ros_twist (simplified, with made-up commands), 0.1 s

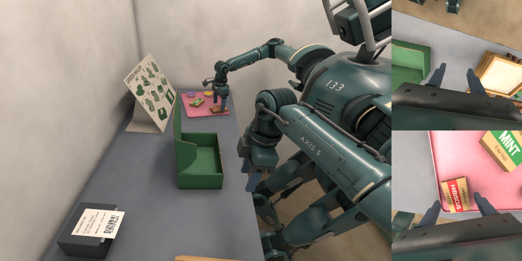R 358 -453 45, -1 0 -100, 38 -93 0, 79. L 364 231 211, 9 0 -100, 1 100 0, 50. Base. Camera 505 595 615, -2 -81 -58, -100 1 2

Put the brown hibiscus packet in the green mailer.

right_twist: {linear: {x: -0.004, y: -0.004, z: -0.038}, angular: {x: 0.00, y: 0.00, z: 0.00}}
right_gripper: {position: 0.079}
left_twist: {linear: {x: 0.000, y: 0.000, z: 0.000}, angular: {x: 0.00, y: 0.00, z: 0.00}}
left_gripper: {position: 0.050}
cmd_vel: {linear: {x: 0.000, y: 0.000}, angular: {z: 0.00}}
